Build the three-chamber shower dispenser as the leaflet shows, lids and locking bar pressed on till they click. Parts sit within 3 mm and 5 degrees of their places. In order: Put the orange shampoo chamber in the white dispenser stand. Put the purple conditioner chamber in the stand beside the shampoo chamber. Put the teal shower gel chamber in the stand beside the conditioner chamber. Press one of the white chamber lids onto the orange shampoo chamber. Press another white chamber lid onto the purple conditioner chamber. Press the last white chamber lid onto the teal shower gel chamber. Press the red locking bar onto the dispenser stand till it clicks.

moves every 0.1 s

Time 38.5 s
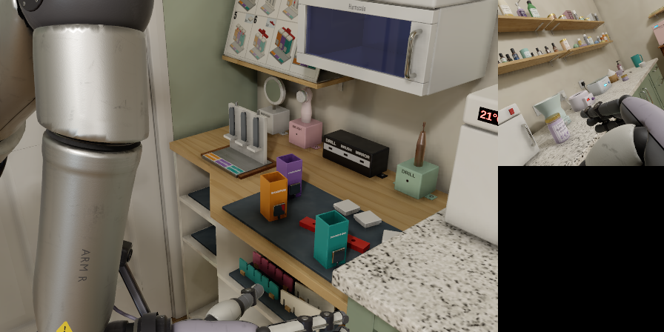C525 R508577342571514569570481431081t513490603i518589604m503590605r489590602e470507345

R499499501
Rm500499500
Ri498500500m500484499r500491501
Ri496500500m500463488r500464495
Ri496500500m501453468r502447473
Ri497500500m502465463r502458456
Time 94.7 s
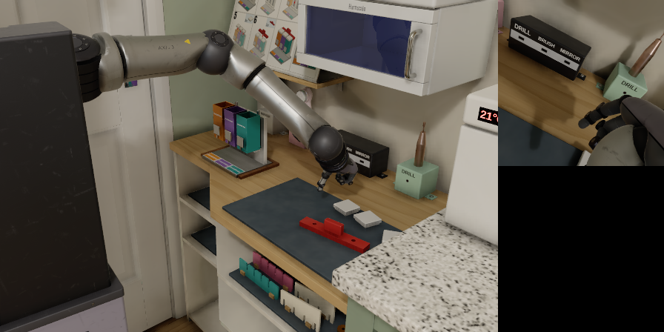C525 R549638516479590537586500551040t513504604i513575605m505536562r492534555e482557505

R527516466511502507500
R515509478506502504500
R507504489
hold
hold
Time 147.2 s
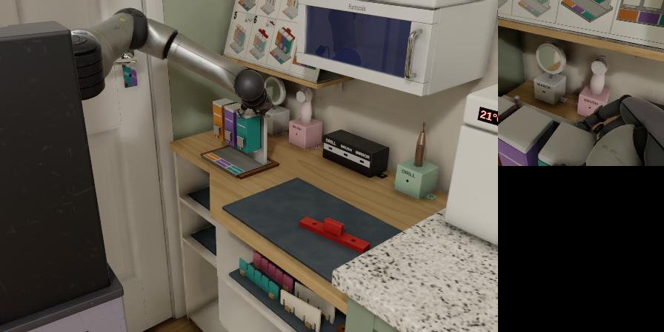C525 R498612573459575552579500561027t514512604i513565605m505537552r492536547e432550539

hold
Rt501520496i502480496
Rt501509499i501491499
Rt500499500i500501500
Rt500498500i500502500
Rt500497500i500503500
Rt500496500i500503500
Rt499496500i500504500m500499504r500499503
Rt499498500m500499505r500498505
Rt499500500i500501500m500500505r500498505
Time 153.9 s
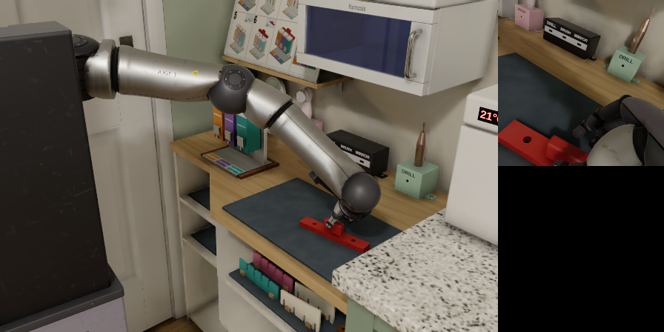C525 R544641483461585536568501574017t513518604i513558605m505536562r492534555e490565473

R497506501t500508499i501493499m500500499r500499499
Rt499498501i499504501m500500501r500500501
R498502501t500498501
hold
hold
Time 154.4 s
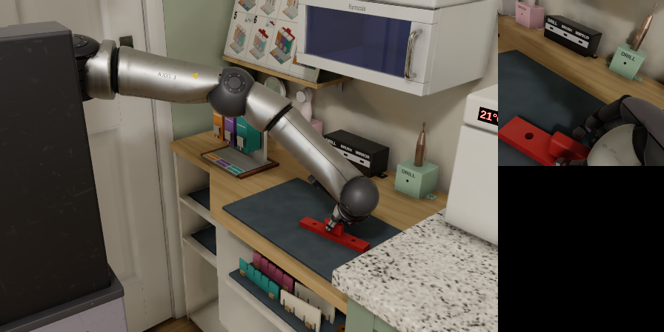C525 R544643483461585535568501574017t513519605i513559605m505536563r492534555e490566472

Rt500503500i500498500
Rt500507500i500495500
Ri500495500
Rt500506500i500494500
Rt500505500i501494500
Rt500506500i501494500
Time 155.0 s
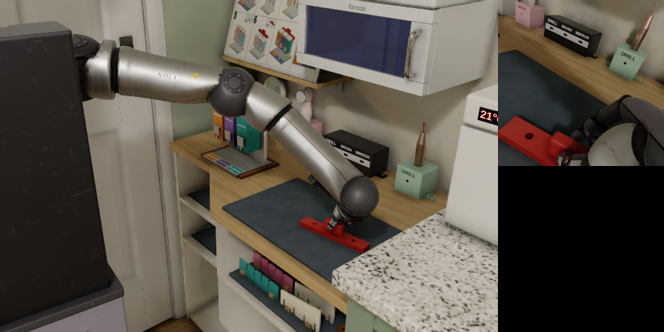C525 R544643483461585535568501574005t513527605i513552606m505536563r492534556e490566472

Rt500500499i501494500
Rt500504499i500497499
Rt501509497i501493497m500500498r500500499
Rt501514496i501490496m500500497r500500497
hold
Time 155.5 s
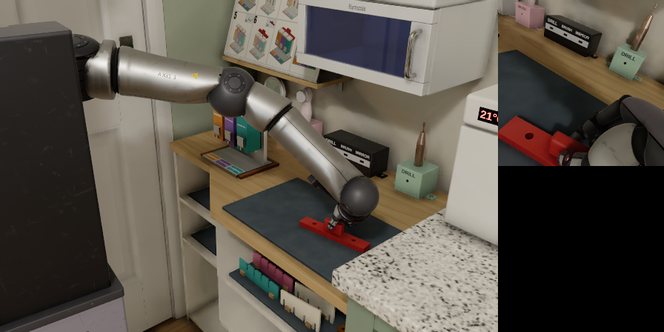C525 R544643483461585535568501574003t513528605i513550605m505537561r492534554e490566472

R498492500m500500497
R498482500r500500498
R498466500i502489496m500500497r500500498
R498451501
R497440504m500500497r500500498
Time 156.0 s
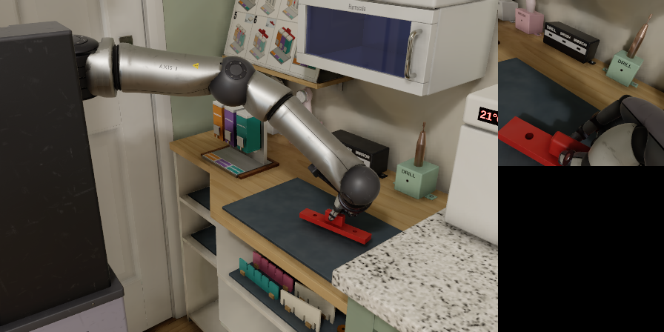C525 R544635483461585535568501573003t512528605i513550605m505537557r492534551e490560477

R495434509
R490435519
R484440530501501500500m500500498r500501498
R478450543501502500500
R474462553501503500500
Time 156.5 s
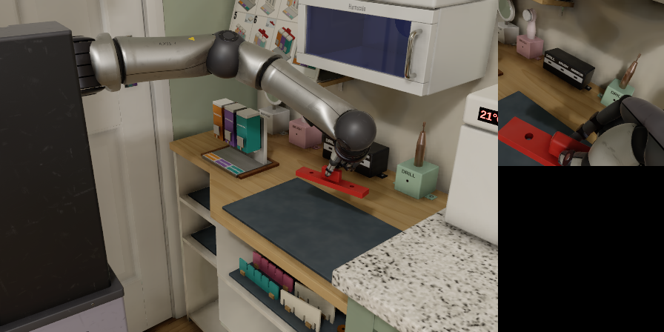C525 R541612491462585536569500573003t512528605i513550605m505537554r492535548e486554497

R471473561500503501500t502512496m500501499r500501499
R469481566501503501500e455525559
R468485568501504501500e451521554
R468486569501504500500
R468486569501504500500
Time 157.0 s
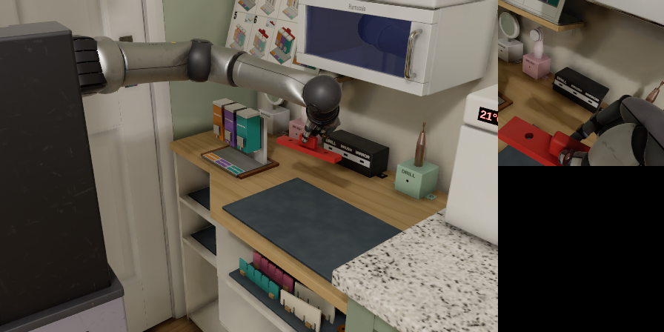C525 R530604515463585538572501569003t513529605i513550605m505538553r492536547e469563520

R468486569501503500500
R468487569501503500500
R468487568501503500500
R468487568501504500500
R468487568501504500500e448499521
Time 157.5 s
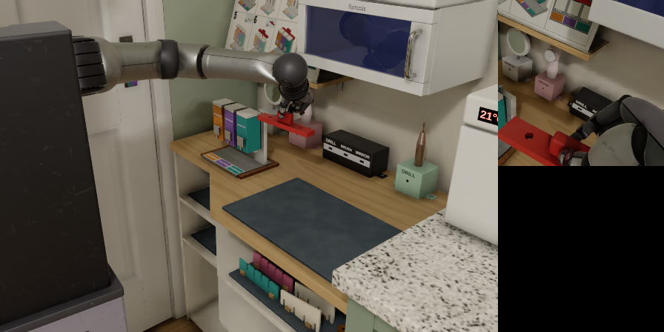C525 R519600541465585539575501566003t513529605i513550605m505538553r492536547e449565533

R468488568500504500500e449499517
R468488568500504500500e453499513
R468489567e456497510
R469490566501503500500e460498507
R470495563501503499500
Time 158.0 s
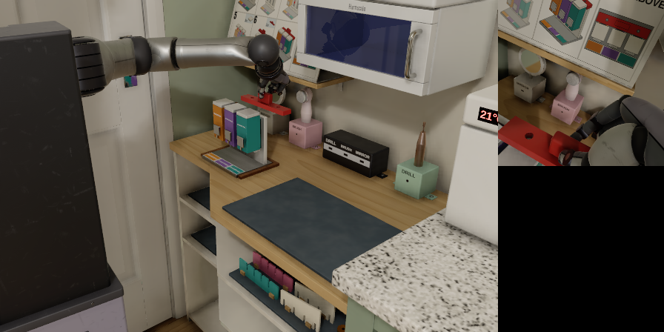C525 R508596567466585541578501562003t513529605i513550605m505538553r492536547e432564539

R472502559
R475509551500502500500
R479513544e484505500
R484514534
R487512526
